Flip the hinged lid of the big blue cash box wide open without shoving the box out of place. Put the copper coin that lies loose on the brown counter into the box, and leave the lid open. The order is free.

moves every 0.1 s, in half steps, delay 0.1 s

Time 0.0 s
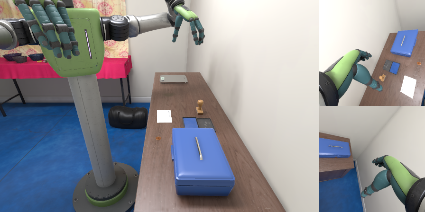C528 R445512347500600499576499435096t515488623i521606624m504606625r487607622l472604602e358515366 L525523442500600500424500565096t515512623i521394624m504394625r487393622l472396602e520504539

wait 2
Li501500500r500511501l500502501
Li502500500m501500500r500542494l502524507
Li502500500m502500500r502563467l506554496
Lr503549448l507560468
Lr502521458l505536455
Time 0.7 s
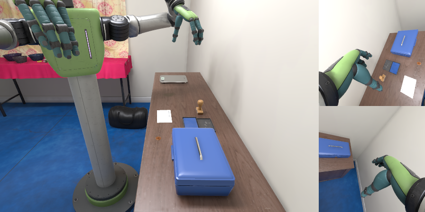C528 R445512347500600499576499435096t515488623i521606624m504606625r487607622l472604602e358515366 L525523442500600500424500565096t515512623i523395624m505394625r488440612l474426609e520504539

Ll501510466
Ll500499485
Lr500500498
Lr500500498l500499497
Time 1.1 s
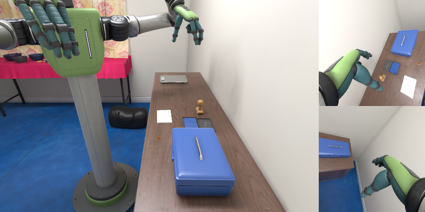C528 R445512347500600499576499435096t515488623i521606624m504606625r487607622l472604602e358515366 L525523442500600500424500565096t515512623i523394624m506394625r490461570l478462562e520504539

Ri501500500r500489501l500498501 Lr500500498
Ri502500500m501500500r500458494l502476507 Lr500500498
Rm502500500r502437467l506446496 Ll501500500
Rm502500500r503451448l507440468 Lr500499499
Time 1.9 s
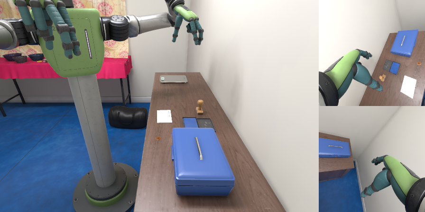C528 R445512347500600499576499435096t515488623i524605624m506606625r490539570l478538564e358515366 L525523442500600500424500565096t515512623i523394624m506394625r490460567l479461560e520504539

R506508499502502496500r500500498l500501497 L499508494497494499500
R514522496505504492500r500500498 L495518484492486498500
R522538494507508489500r500500498 L492530472488480496500
R528548492510512485500 L490540464485474495500
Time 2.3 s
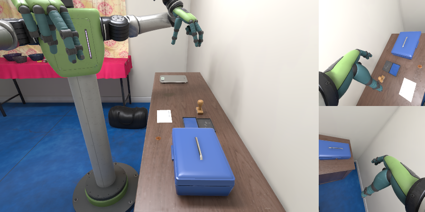C528 R448516347504600502574498433096t515488623i524605624m506606625r490539568l478539560e358517366 L524526440501600496420503560096t515512623i523394624m506394625r490460567l479461560e521504538

R533556492512512481500r500501499l501500500 L490546460484468496500
R533556492512512481500r500501499 L488548458486466499500
R533556492512512481500 L486550457487464501500
R533558492512512481500 L487550459489464502500
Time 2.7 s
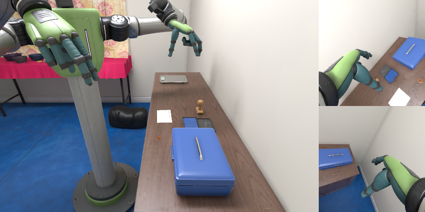C528 R455527345518598509568495426096t515488623i524605624m506606625r490540567l479539560e359528367 L522536431505599485408510538096t515512623i523394624m506394625r490460567l479461560e526509528

R534558494512512481500 L486546462488466500500
R534560494512512481500 L483546461488466496500
R531552493510510485500 L485540467489470493500
R525546494509510488500 L489534474488476491500e504532444
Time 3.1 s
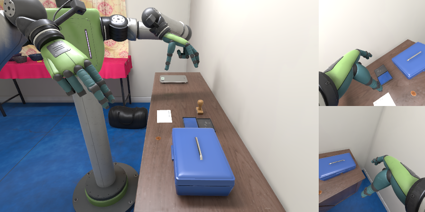C528 R463540344532593516560493420096t515488623i524605624m506606625r490540567l479539560e359539370 L519546422511597478402514512096t515512623i523394624m506394625r490460567l479461560e531523509

R524540497509508488500 L490528480488480491500e504496460
R526544496508508486500 L489528478485480490500e506478464
R526550493510510485500 L488532477479482489500e505472462
R529554494510512485500 L487538475477482488500e503474458
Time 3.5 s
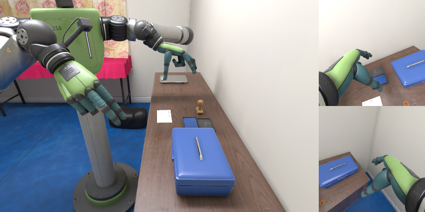C528 R469550343542589519554493416096t515488623i524605624m506606625r490540567l479539560e361547374 L517552417522593469402521494096t515512623i523394624m506394625r490460567l479461560e532524499

R532558495510512482500 L484542474472484489500e501480452
R534558494510510482500 L482544471471484492500e499472440
R529554494510510485500 L483542473475482494500e494454424
R526548493508510486500 L486540473481480495500e488444411
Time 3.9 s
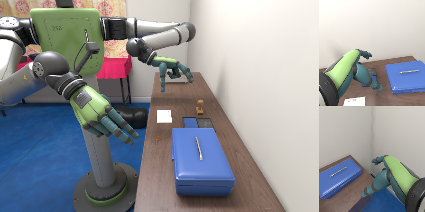C528 R477562342555581523546493412096t515488623i524605624m506606625r490540567l479539560e363556379 L514561410533583455406525477096t515512623i523394624m506394625r490460567l479461560e532519488

R527552495508510486500 L484544474481476495500e478448399
R532558495510510485500 L482550471476474496500e468460389
R535562495511510484500 L483552468474474495500e459476389
R534564494510512485500 L481554469474474495500e454496397
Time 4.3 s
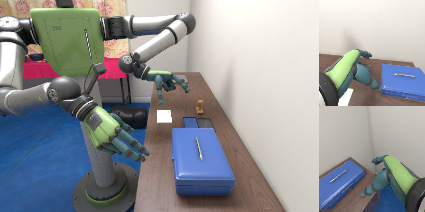C528 R484573340565572524539495408096t515488623i524605624m506606625r490540567l479539560e366563384 L511571404545573449413523456096t515512623i523394624m506394625r490460567l479461560e528508466

R535564495510512485500 L480556468474476495500e450512406
R533562496510510485500 L480558468474476495500e449526416
R533562496508508486500e524506516 L482558471471476494500e452538429
R533564496506508487500e522492505 L483562473471478494500e451550438
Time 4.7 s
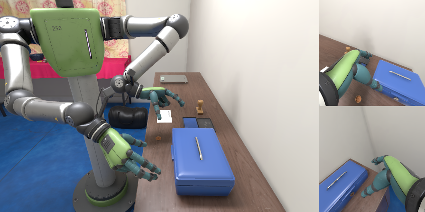C528 R492587339574563524532498405096t515488623i524605624m506606625r490540567l479539560e372568391 L507583396558560445424515436096t515512623i523394624m506394625r490460567l479461560e517510445

R532564495507508489500e526486501 L488568472473478493500e452554447
R530562496508508490500e534480503 L492574472473478493500e452564456
R528558497505506492500e539476502 L498574473474480495500
R522546498503504493500e540472504 L505566481479484496500
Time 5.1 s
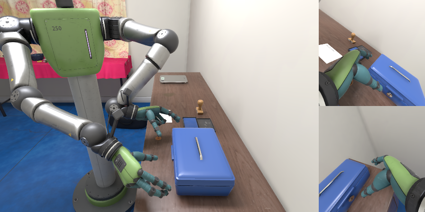C528 R499601338580555523527501404096t515488623i524605624m506606625r490540567l479539560e378565392 L506598390571544445437504422096t515512623i523394624m506394625r490460567l479461560e506523432

R517536501e537474503 L509554488487490498500
R511528498e533474504 L510542489490494499500
R507516496500502500500e523482503 L509526495496496500500
hold
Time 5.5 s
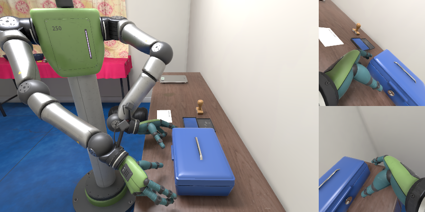C528 R502608338582553522525501403096t515488623i524605624m506606625r490540567l479539560e386560392 L508608387576537447444496417096t515512623i523394624m506394625r490460567l479461560e500534430

L498500501500500500500
hold
L500500500
R509500506499502503500 L508504502
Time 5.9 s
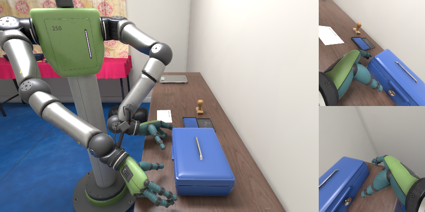C528 R503608338582553522525501403096t515488623i524605624m506606625r490540567l479539560e387559393 L508609387576537447444496417096t515512623i523394624m506394625r490460567l479461560e500535430

R521500515498506504500e517508520 L521508504500504500500
R529500520499508503500e527504526 L527510502
R529500517501506502500e538486524 L529508494
R526504512503504501500e542474519 L528504488
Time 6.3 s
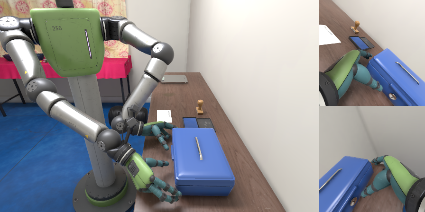C528 R507608341582554518521501402096t515488623i524605624m506606625r490540567l479539560e391559396 L512610387575537446443496418096t515512623i523394624m506394625r490460567l479461560e501535431

R521502511503504501500 L521502488
R514500512504502500500 L513500487
R507502519506502494500 L508500483
R509502527504502488500e484528508 L507500481
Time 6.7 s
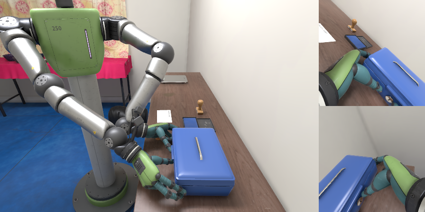C528 R511608343583553518519504402096t514488623i524607624m506606625r490540567l479539560e397556399 L516611385575537446443496418096t514514622i523394624m506394625r490460566l479461560e502535432

R508502533503502486500 L506498480498498501500t502498501
R509500530503500489500t502500500i500492503 L507498477
R508498521503500493500t501500500i499487505
Ri499484507m500495501 L502498485i501507503r500501499
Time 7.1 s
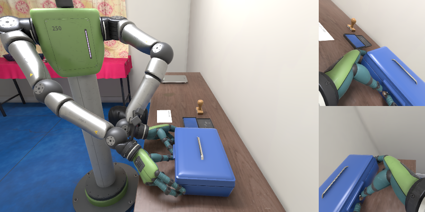C528 R511609347587546517517505402096t515488623i524617619m506611624r490540567l479539560e393562401 L517611383576538447444497417096t515512623i523388622m506391625r490459567l479461560e501535431

Ri499482507m501494501 Li501509504
Ri500480507m501493501 Li500511504m501504500r500501498l499501500
R510500517499498498500i500478508m501493502 L499498487497498499500i500513505m501504501r500501498
R500500500500500500500i499477508m501493502 L500500500500500500500i500514505m500505501
Ri499476508m500493502 Li500515505
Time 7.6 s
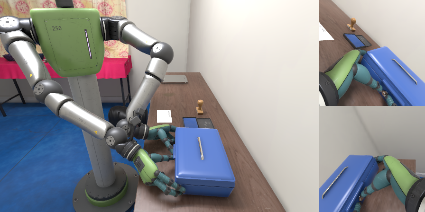C528 R511609347587546517516506401096t515488623i524614621m506609625r490540567l479539560e393563401 L517611383576538447445496417096t515512623i524387621m507391625r490460566l478462560e501535431

Ri499478506 Lt502498501i499516505m500505501
Ri499481504m500502499 Li499515505l500499500
Ri499483504m500503499 Li499516505
Rm500503499 Lt502497501i499517505r500500501
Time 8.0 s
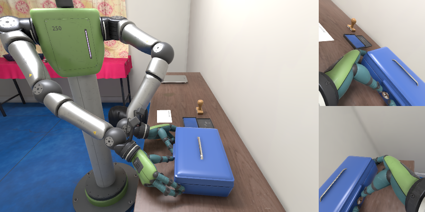C528 R510608345587546517515506401096t515488623i524604625m506603626r490540567l479539560e393562401 L517611384576539447444496417096t515514622i524390623m506393625r490460565l478462560e502535431

R510502513499496503500 L503498498500508500500t502496501i499517505l501500500
R511502510500496504500i499486503m500501500 L511498510500522500500i499517505
R514502512501494506500 L513498511498522501500t501496502i500517505
R517502513501494509500i499489502 L512500500497512502500t500498501m500500499
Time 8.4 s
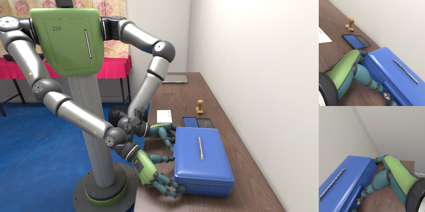C528 R510608345586547517516507401096t516488623i524602625m506606625r490540567l479539560e394561400 L518611385572539442438497421096t516512623i523394624m506396626r490460566l479461560e504533433

R516500511500496507500e521470496 Lt499500500m500498500
Ri499490502e511482498 Lt499501500m500497500
R507500512501496502500i499489503 L501500490t499502499i500511503
Li500510503
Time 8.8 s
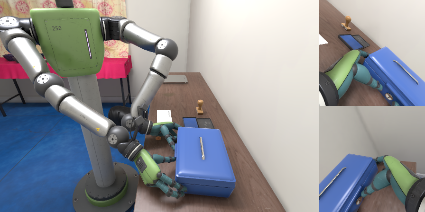C528 R512609345584551518516508402096t516488623i523602625m507606625r490540567l479539560e397555399 L519611386569539439436495424096t516511623i524397625m507395626r490460566l479461560e506532435

hold
Ri500489502 Li500510502
Li500509503
R508500516 L498500489
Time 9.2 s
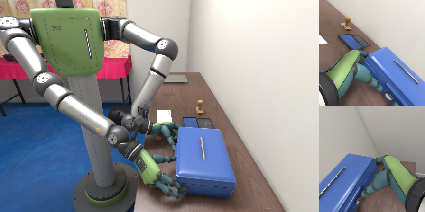C528 R512609345584551519517508402096t516488623i523602625m507606625r490540567l479539560e397555399 L520611386569539439436495424096t515512623i524396625m507394626r490460566l479461560e506532435

R508500521500498500500i501489503 L495500484i500508502
Ri501487503 L492500484499500503500
Ri501487503 L489500486499494503500
R507498512 L484500486498490501500i500514504
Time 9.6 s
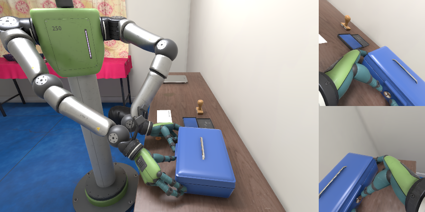C528 R512609346584552518516509402096t515488623i523605624m507606625r490540567l479539560e396556399 L519611385570539440436495423096t515512623i524391623m507393626r490460566l479461560e505532434

R505498511499494498500 L478500487498486501500i499515505
Ri500487503 L478498487500486500500i499516505
R505498511 L478498487500488500500i499517505
L481500488498492501500i499517505
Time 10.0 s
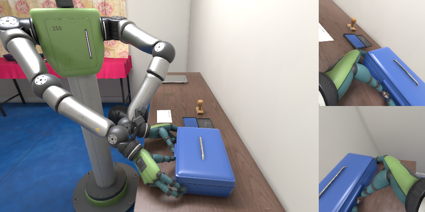C528 R511609346584551519517509402096t515488623i524605624m507606625r490540567l479539560e396556398 L518611384576539448445495417096t515512623i524391623m507393626r490460566l479461560e502534432

Li499517505
Ri500485504 Li499517505
Li499517505
R510498513 Lt501498501i499517505
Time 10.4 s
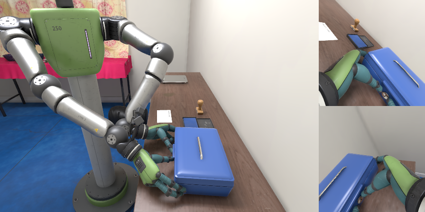C528 R511609346583551520518509402096t515488623i524606624m507606625r490540567l479539560e395556397 L516611384577539450448494415096t514513622i524393624m507394626r490460566l479461560e501535431

Ri500485504
R509498511 L495500496500502500500i499517505
R509498506 L497500507500506500500t502497501
R508498505 L503500512499514498500i499516504
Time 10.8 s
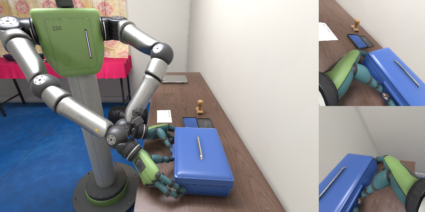C528 R511609345583551520518509402096t515488623i524606624m507606625r490540567l479539560e395556397 L516611384577539450448495415096t515513622i524395624m507394626r490460566l479461560e501535431

L511500514499526498500t501497500
R508498509500496500500 L513500502500526500500t500498500i499511503
R510498513 L509500488t499501500i499508502
R511498514 L505500481i500507502
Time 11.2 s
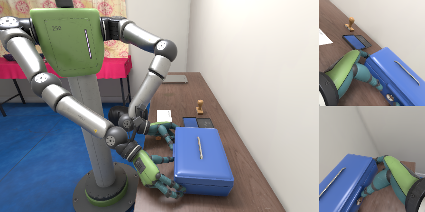C528 R511609345583551520518509402096t515487623i523602625m507606625r490540567l479539560e396554397 L517611387570539440437495423096t516511623i523400626m507394626r490460566l479461559e505532434

Li501507502
R508498514499496498500 Li502508502
Li502508502
hold
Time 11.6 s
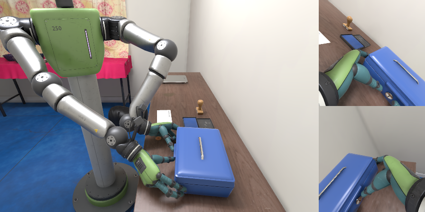C528 R511609345583551520518509402096t516488623i523603625m507606625r490540567l479539560e396554398 L518611386570539440437495423096t515512623i522396625m507394626r490460566l479461560e505532434

Li502508503
R510500517498496501500i501488503 L497498488i502507502
R512498523498496504500 L496498481
R509498523499494503500 L493498481
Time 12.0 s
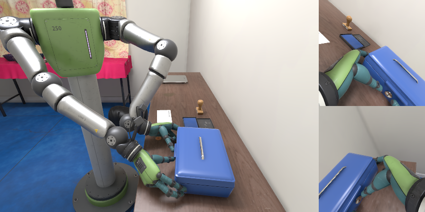C528 R511609345583552520519508402096t516488623i524604625m507606625r490540567l479539560e397554398 L518611385569539440436495423096t515512623i523392624m507394626r490460566l479461560e505532434

R507498519500492500500i501487503 L486498485499500498500
R505498516499490498500 L481498488497498499500i502515505
R502498515 L479498489498498501500i502517506m500503500
R501498509498494501500e496502498 L482498497500498500500i501518506m500504500
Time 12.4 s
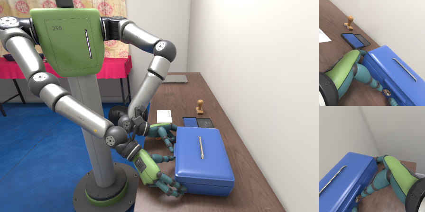C528 R511609346582553523522509403096t515488623i524605624m507606625r490540567l479539560e395554396 L516611384571539441438494422096t515512623i524388622m507391625r490460566l479461560e504533433

R500498500e504496502 L487498506i501519506
R499498491499498498500 L491498512499498498500i501518505
R493498485499502498500 L494498520499494498500m500499500l500500501
R493498488498504501500i500491502 L494500518
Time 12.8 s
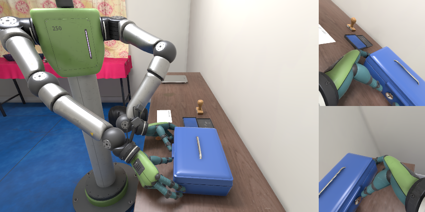C528 R510609344582553523522509403096t515488623i524599626m507606625r490540567l479539560e395553395 L515611387573539443440494420096t515512623i525400626m507395625r490460566l479461560e504533433

L496500509i500506501
R499500498 L498500501500500500500i499500500
Ri499498500 Li499497499
R500500500i499500500 Li499495499
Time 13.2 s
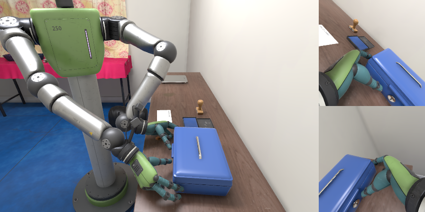C528 R509609343582553522520508402096t515488623i524593627m507606625r490540567l479539560e394554395 L515611389573539444442494419096t515512623i524406627m507394625r490460566l479461560e504534434

Li500492498
Ri499502500 Li500492498l500500499
Ri500509498 Li500494498
Ri500510497
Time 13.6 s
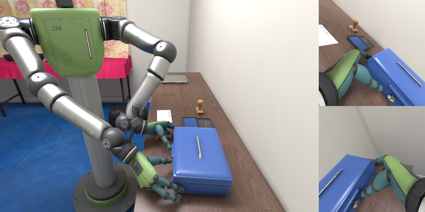C528 R509609343582553522520508402096t515488623i523596627m507606625r490540567l479539560e395554395 L514611389573539444441495419096t515512623i524396625m507394625r490460566l479461560e504534434

Ri501508498
hold
Li500497499
hold
hold
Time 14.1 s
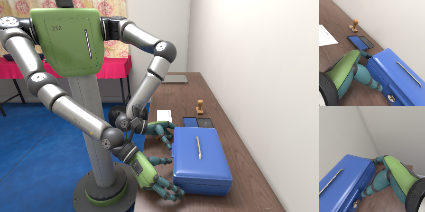C528 R509609343582553522520508402096t515488623i524605624m507606625r490540567l479539560e395554395 L514611389573539444441495419096t515512623i524397625m507394625r490460566l479461559e504534434

hold
hold
hold
hold
hold
hold
hold
Ll500499500
hold
Ll500500501
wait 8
Ll500500499
hold
hold
hold
hold
hold
Ll501501500
hold
hold
hold
Ll500500501
hold
Ll500499500
Ll500499500
hold
hold
hold
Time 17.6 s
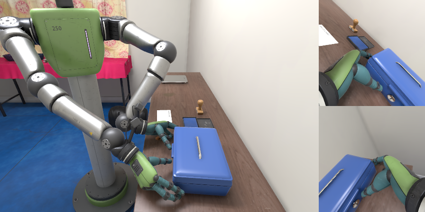C528 R509609343582553522520508402096t515488623i524605624m507606625r490540567l479539560e395554395 L514611389573539444442494419096t515512623i524395625m507394625r490460566l478461560e504534434

hold
hold
hold
hold
hold
Ll499500500
hold
hold
hold
Ll501500500
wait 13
Ll500501500
hold
hold
hold
Ll500499500
hold
hold
hold
hold
hold
hold
hold
hold
hold
hold
hold
Ll501501500
hold
hold
hold
hold
Ll500499500
hold
hold
hold
Ll499500501
hold
hold
hold
hold
Ll501500500
hold
Ll501500499
hold
hold
hold
hold
hold
hold
hold
R504500502499500498500 L508502502501506497500
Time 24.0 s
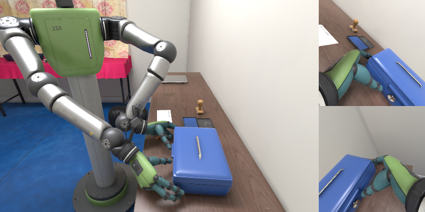C528 R509609343582553522520508402096t515488623i524605624m507606625r490540567l479539560e395554395 L514611389573539444441495419096t515512623i524395625m507394625r490460566l479461559e504534434

R507500508499502498500 L517502501501512497500
R509500511 L517500494501510497500l499500500
R510500513501502497500 L513500487l499500501
R510502517503502493500 L506500480499498498500
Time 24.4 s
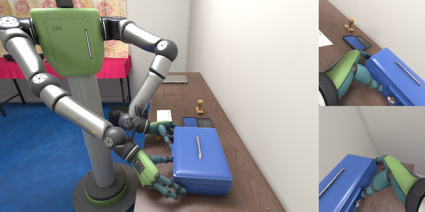C528 R510609344583553521520507402096t515488623i524605624m507606625r490540567l479539560e395555397 L517611388570538440437496423096t515512623i524395625m507394625r490460566l479461559e506533435

R511502522503504489500 L504500476498494501500
R513500525503504486500 L503500475498494501500
R513502525503504486500 L502498473497496502500
R511500519506504491500i499491504 L503494477491496505500
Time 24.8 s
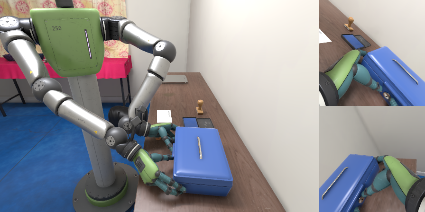C528 R511609347587545519517509402096t514488623i524614621m506607625r490540567l479539560e394560400 L518611385572539443439496421096t514513623i524390623m507393625r490460567l479461560e504533433

R512498516512502493500t502500500i499488505 L505492481485496507500t502499501i500507503r500500499
R512498516515502493500i498485506 L503490482484498508500i500509504m500502501
R512498516513502494500i498483506m500496500 L502490485485498509500t503498501i499510504m499503501
R512498516516500495500t503501501i497482507m500496501 L502492487485500509500t504497501i499512504m499505501r499500499
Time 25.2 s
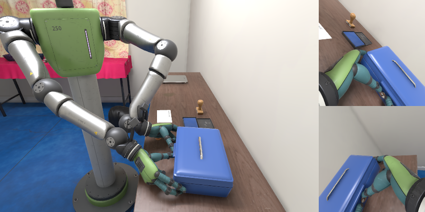C528 R512608348590540520515516402096t513487622i526614621m507609625r490540567l479539560e393561400 L518610384572539442442486420096t512514622i525387621m507390625r490460566l478461560e505533434

R511498514517500497500i497482506m499495501 L500492488485502509500t506496502i498513505m499506501
R510498513520500498500t505502501i496482506m499494502 L498494489485502509500t508496502i498515505m499508502
R510498513522500498500t507502501m499493502e513464483 L499494491484502512500i498516506
R509498511522502498500t509502501i495482505e511468487 L501494490482502513500t510495502i497518506m498511502
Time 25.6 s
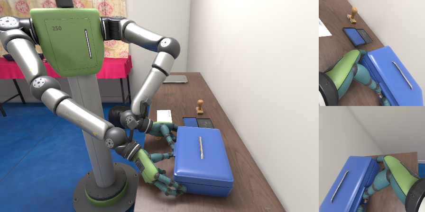C528 R512607347591535523514526404096t510486622i526609623m507609625r490540567l479539560e394558398 L519609384569537438443475421096t511514622i526388622m507388624r490460566l478461560e508531437

R508498514524502497500t510503501m499493501e506482494 L501492490481502514500i496518506m498512502
R509496515523504495500t508503501i496485504 L499492491482500513500t509494502i496519506m498513502r501500500
R508496514521506496500t507503501 L498492492484500512500i496518505m498513502
R508494505519510496500t506502501i496486503 L500490500484500512500i495518505m498513502
